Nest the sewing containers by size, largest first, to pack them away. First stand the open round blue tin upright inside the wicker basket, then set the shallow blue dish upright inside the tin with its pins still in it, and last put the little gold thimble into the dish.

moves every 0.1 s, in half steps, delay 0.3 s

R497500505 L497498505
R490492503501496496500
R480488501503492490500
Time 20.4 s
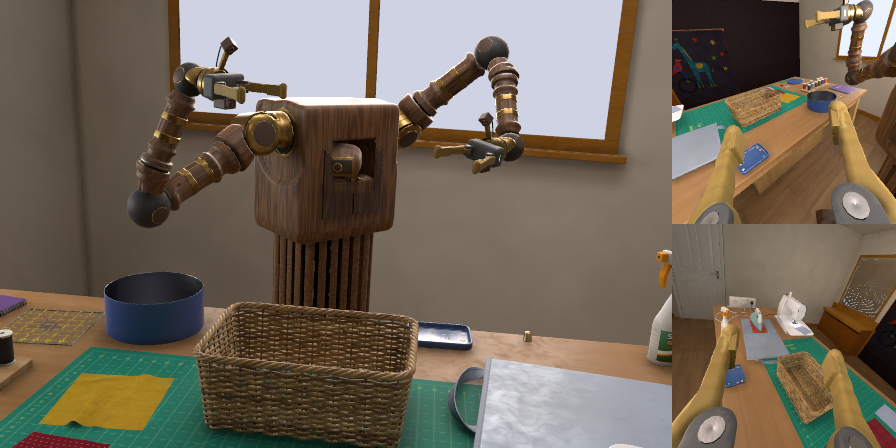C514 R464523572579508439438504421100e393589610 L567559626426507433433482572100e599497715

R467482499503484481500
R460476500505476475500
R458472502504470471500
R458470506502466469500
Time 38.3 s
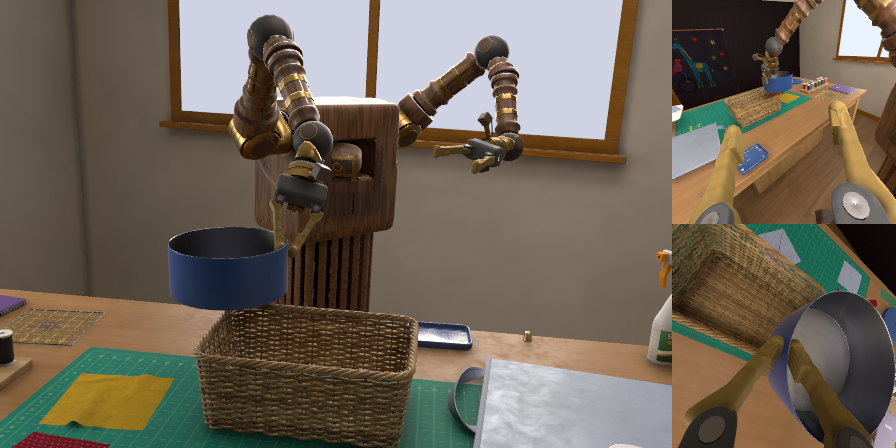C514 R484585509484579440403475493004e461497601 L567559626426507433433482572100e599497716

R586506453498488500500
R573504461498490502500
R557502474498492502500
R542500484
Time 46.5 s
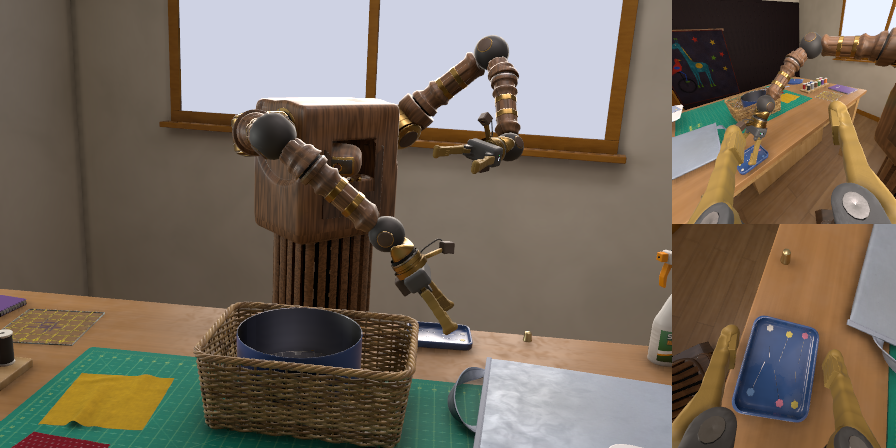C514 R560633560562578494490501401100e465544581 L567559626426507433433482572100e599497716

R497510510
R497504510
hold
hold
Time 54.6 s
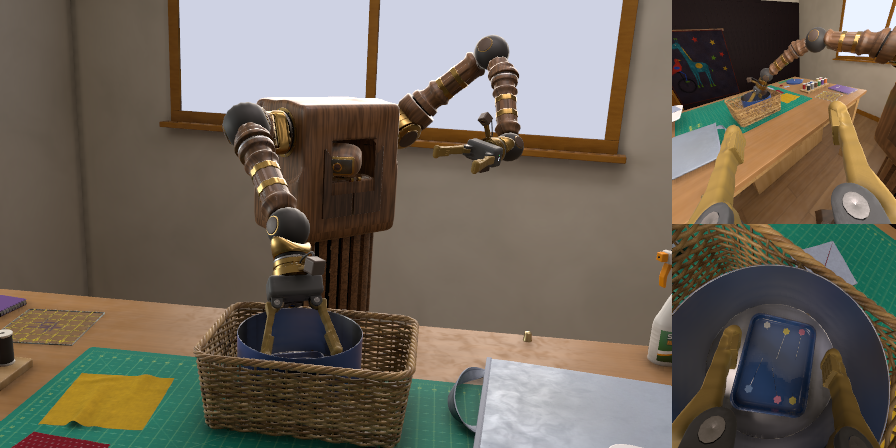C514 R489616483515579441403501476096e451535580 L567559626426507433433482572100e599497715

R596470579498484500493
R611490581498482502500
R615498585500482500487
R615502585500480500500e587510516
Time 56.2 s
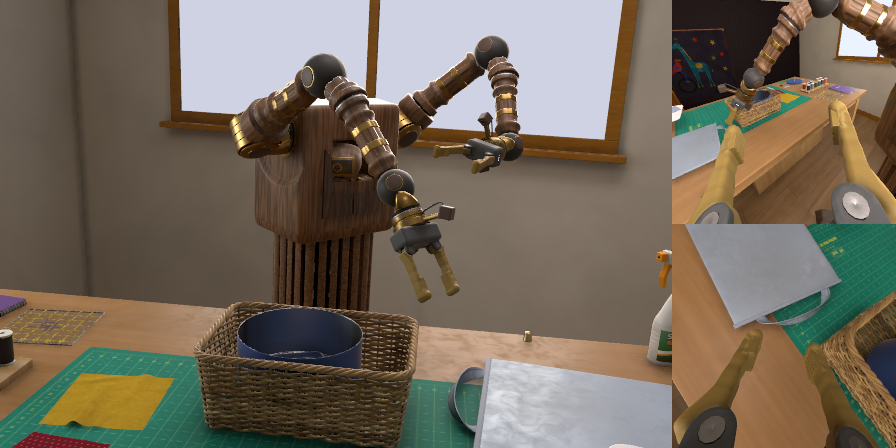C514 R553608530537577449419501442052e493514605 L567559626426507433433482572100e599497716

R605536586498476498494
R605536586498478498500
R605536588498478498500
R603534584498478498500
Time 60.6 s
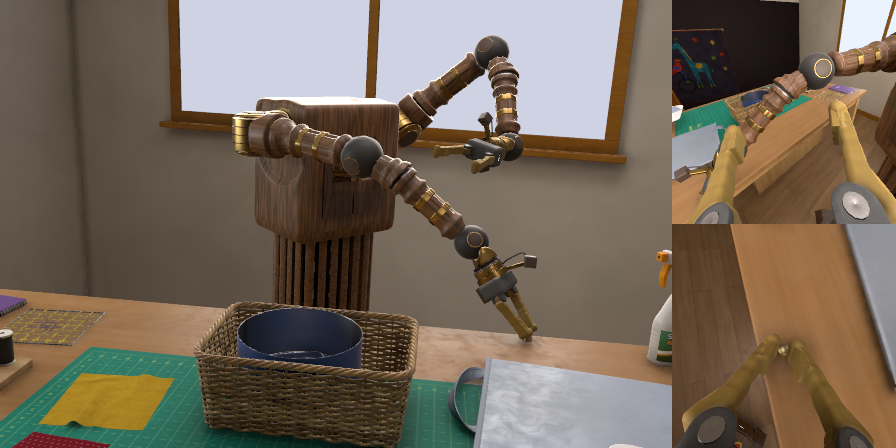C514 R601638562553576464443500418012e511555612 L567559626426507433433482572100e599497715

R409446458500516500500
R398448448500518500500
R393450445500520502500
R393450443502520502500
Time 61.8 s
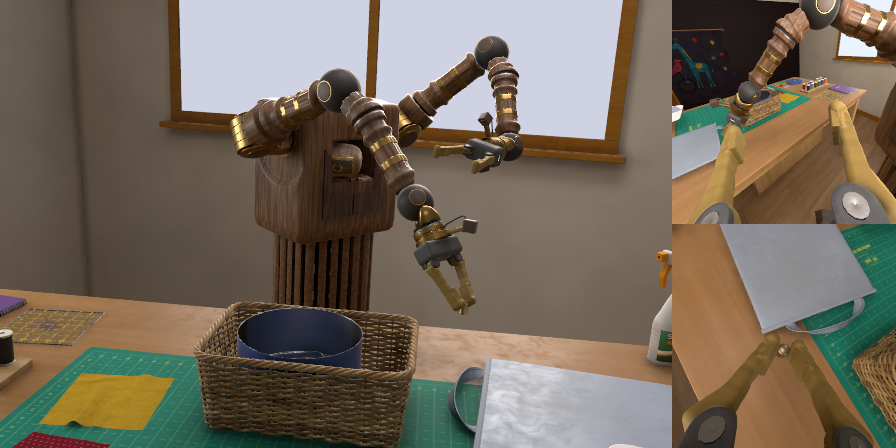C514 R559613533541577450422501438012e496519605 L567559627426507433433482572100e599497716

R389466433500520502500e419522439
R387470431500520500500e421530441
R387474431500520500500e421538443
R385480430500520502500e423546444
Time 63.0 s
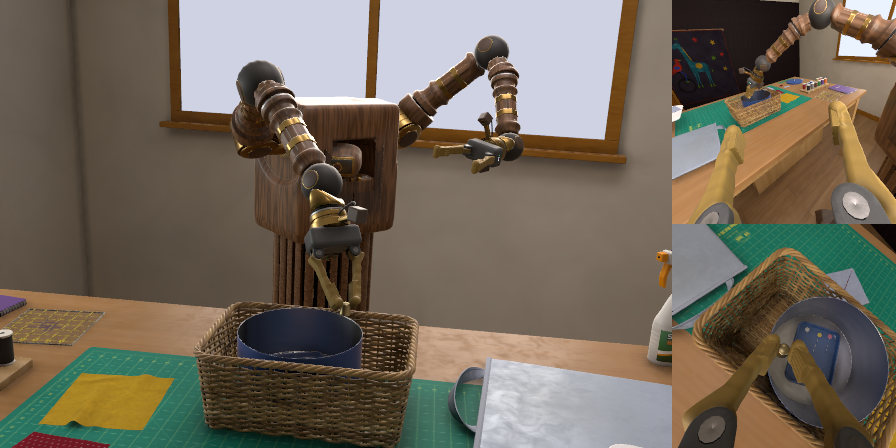C514 R501601493520579442405501469012e454519586 L567559626426507433433482572100e599497716

R468544488498504500500
R486540500498502500500
R497524507
hold
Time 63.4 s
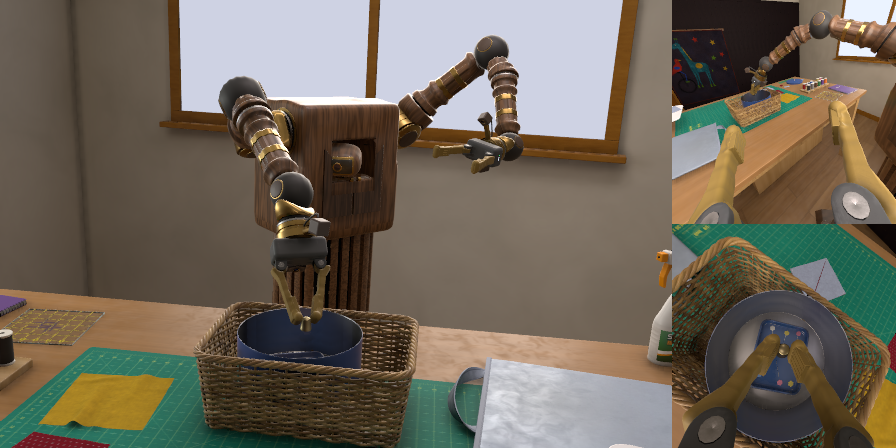C514 R489606485516579441403500475012e449526582 L567559626426507433433482572100e599497716

hold
hold
R499496510
hold
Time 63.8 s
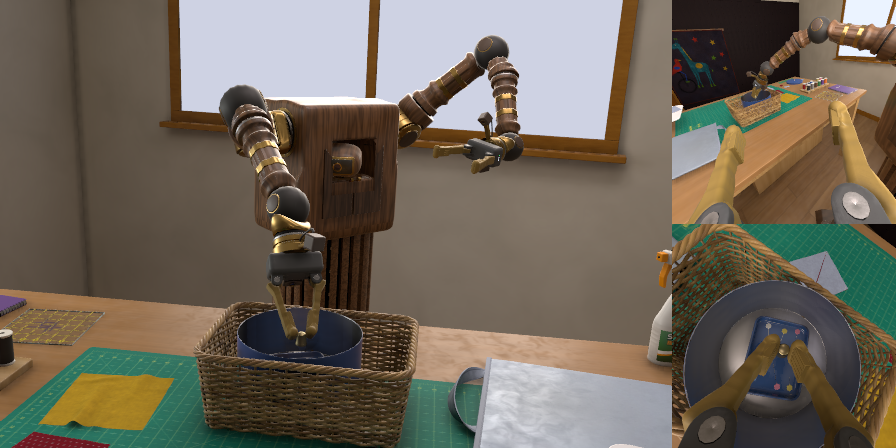C514 R489609485515579440403500476012e449529582 L567559626426507433433482572100e599497716

hold
hold
R503496510
hold
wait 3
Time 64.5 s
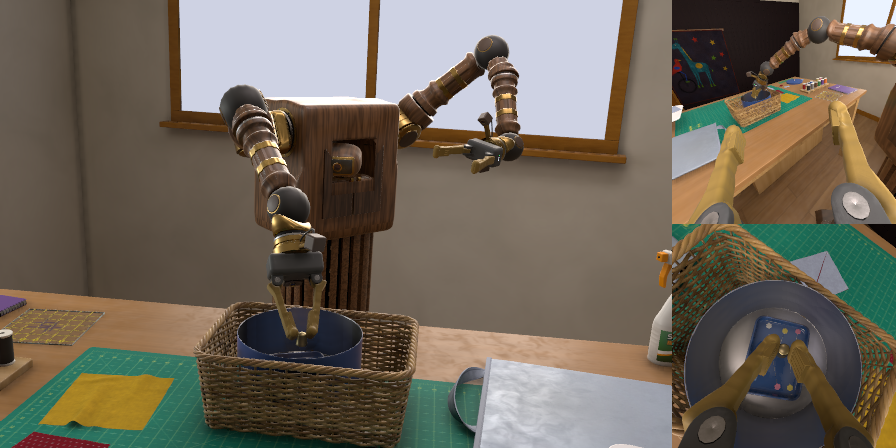C514 R489610485515579440403501476012e450529582 L567559626426507433433482572100e599497716

R499512506
R500530502
R502546500
R502552500
R502544502
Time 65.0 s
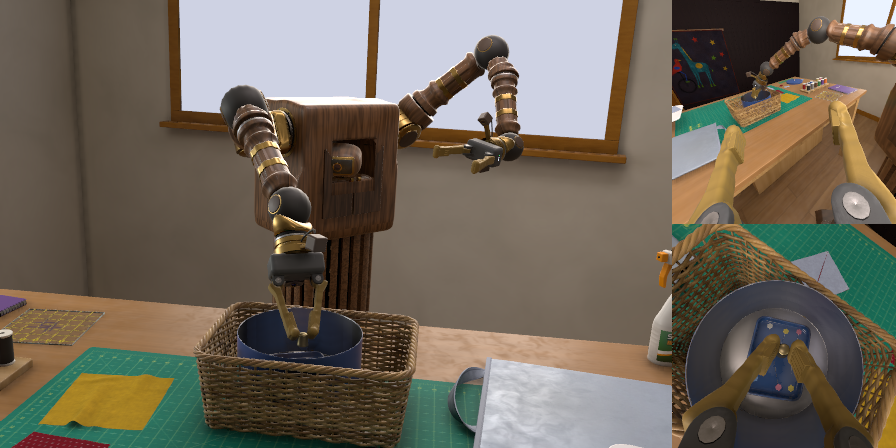C514 R489611485515579441403500476012e450531581 L567559627426507433433482572100e599497716

R501536504
R501524506
R499520508
hold
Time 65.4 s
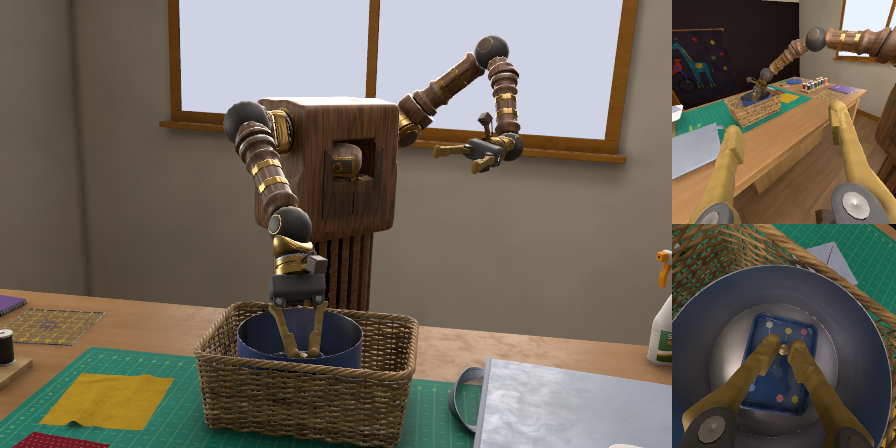C514 R490620483515579441403501476012e452539580 L567559626426507433433482572100e599497716

R498502512498500500522
hold
hold
hold
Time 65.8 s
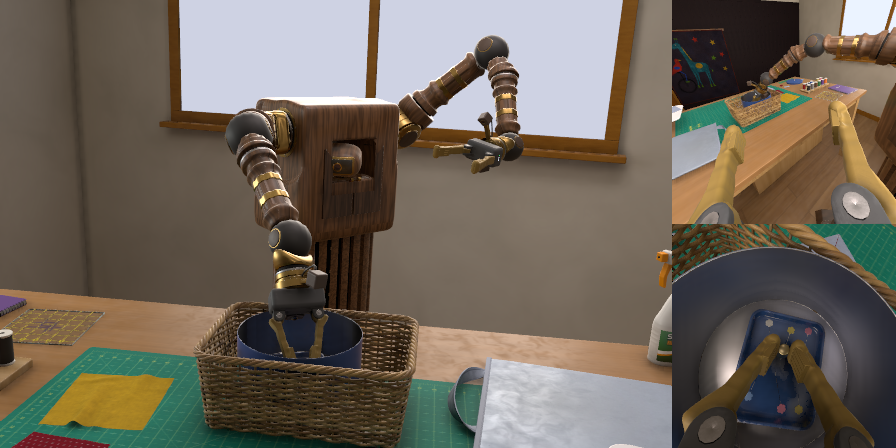C514 R490624482515579441403501476013e453542579 L567559626426507433433482572100e599497716

hold
hold
R500474512
R500452514498500502513
R497422521
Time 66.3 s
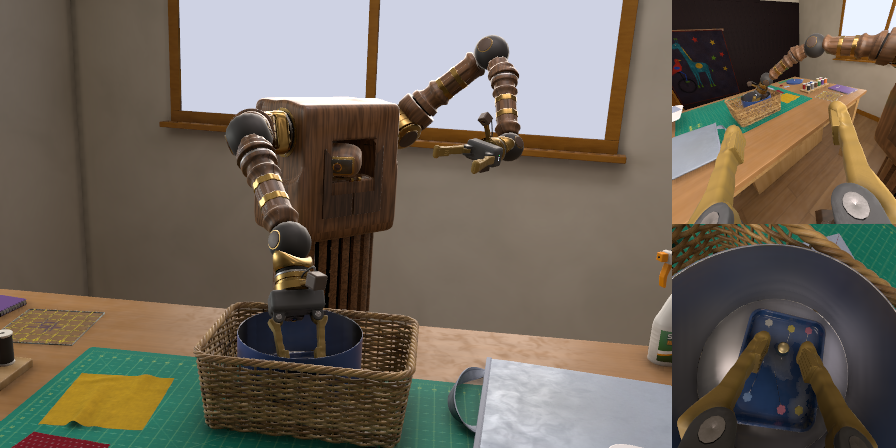C514 R490624482515579440403501476035e453542579 L567559626426507433433482572100e599497716

R495404533498500500531
R493390548e501424518
R488388560496498499519
R486400575492498499500
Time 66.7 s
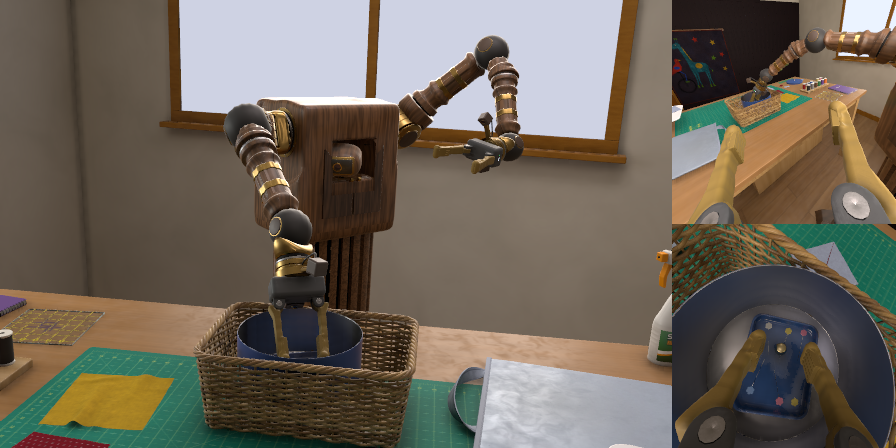C514 R489614483515579440403500476063e451533581 L567559626426507433433482572100e599497715

R484416585490498499525
R482436585490500499500
R483450577490500499500
R487464563492500499500
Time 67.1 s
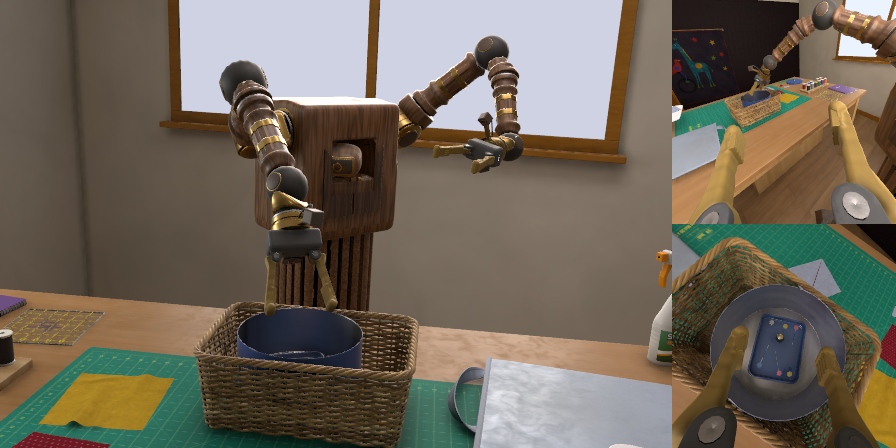C514 R487598493516576437403501475092e450512589 L567559626426507433433482572100e599497715

R491476548494500499500
R494488531
hold
hold
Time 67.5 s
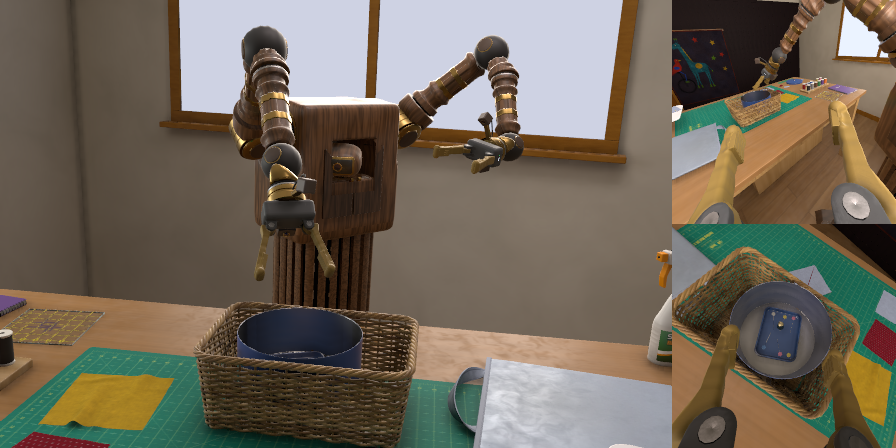C514 R484590504517573433403500476100e460499600 L567559627426507433433482572100e599497715

hold
hold
R501500508
hold
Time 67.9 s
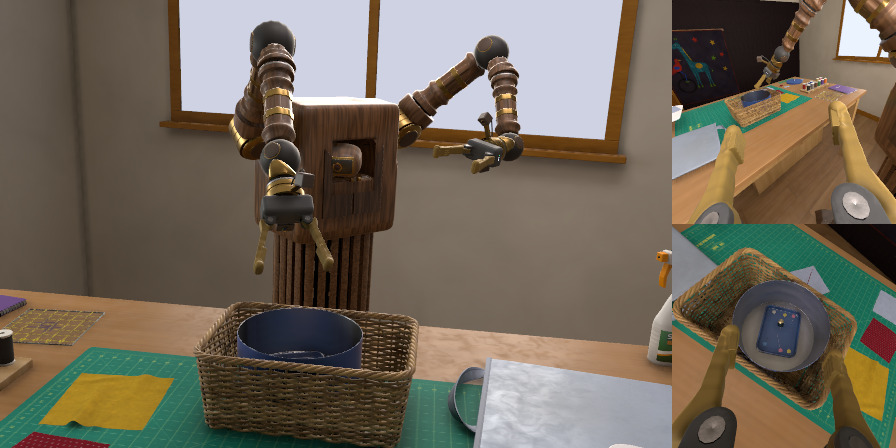C514 R484589505517572433403500476100e461497601 L567559626426507433433482572100e599497716

hold
hold
hold
hold
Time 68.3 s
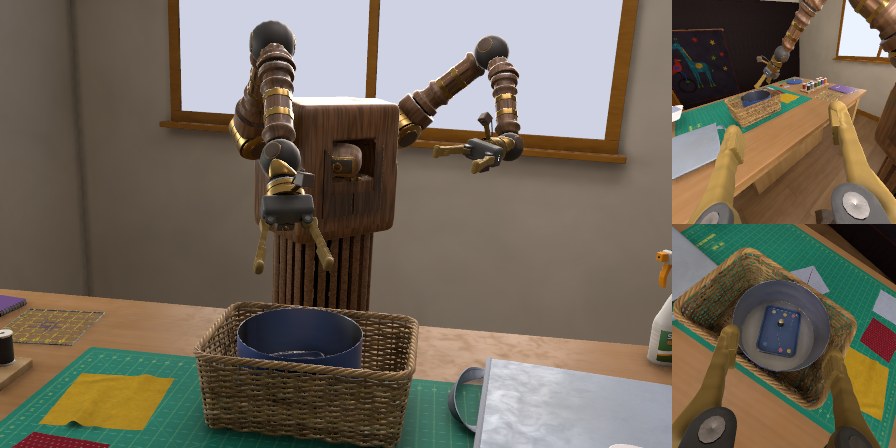C514 R484589505517572433403500476100e461497601 L567559626426507433433482572100e599497716

hold
hold
hold
hold
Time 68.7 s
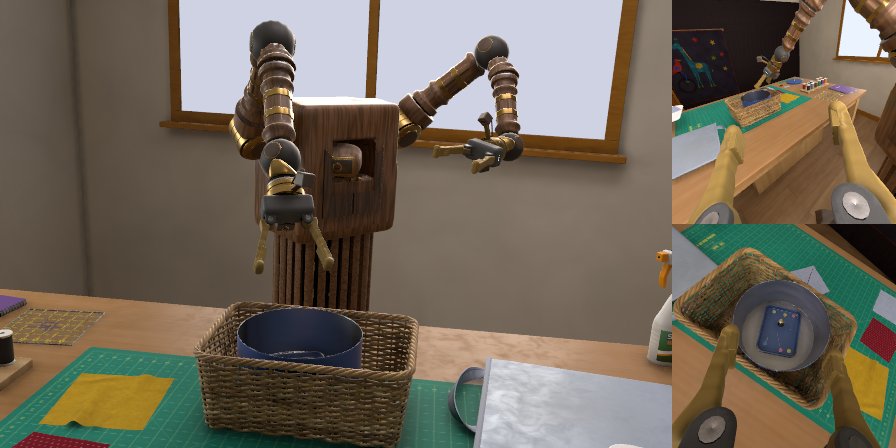C514 R484589505517572433403500476100e461497601 L567559626426507433433482572100e599497716

done
